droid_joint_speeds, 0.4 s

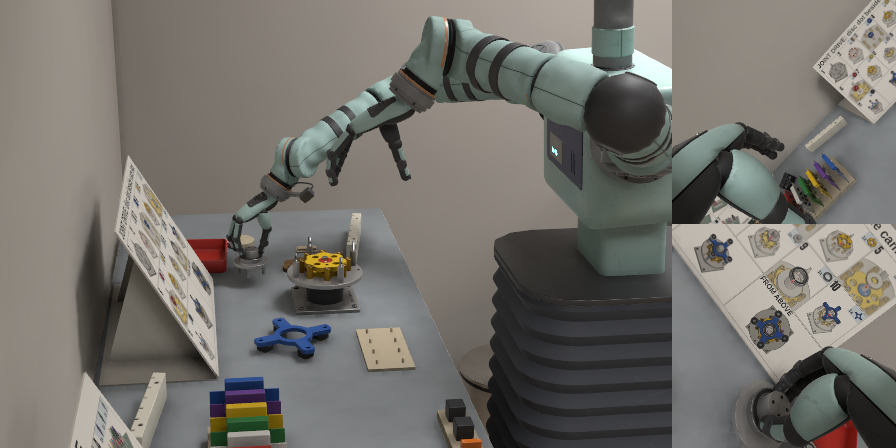R joints 58 65 -76 76 79 -34 33, 582 -363 70, 0 0 -100, 98 18 0, 23, tips 13 22 104, 17 57 105, 3 58 105. L joints 100 88 -70 126 110 -92 91, 437 239 404, 0 0 -100, -100 0 0, 81, tips 13 10 103, 18 -89 104, 3 -90 105. Torso joints 305. Base. Camera 646 1688 859, -11 -94 -34, -99 11 0

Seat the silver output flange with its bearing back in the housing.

[0.06, 0.08, 0.02, 0.10, 0.06, -0.10, 0.04, 0.89, 0.000, 0.000, 0.000, 0.000, 0.000, 0.000, 0.000, 0.000, 0.000, 0.00, 0.00, 0.00, 0.00, 0.00, 0.00, 0.00, 0.00, 0.000, 0.000, 0.000, 0.000, 0.000, 0.000, 0.000, 0.000, 0.000, 0.000, 0.000, 0.000, 0.000]
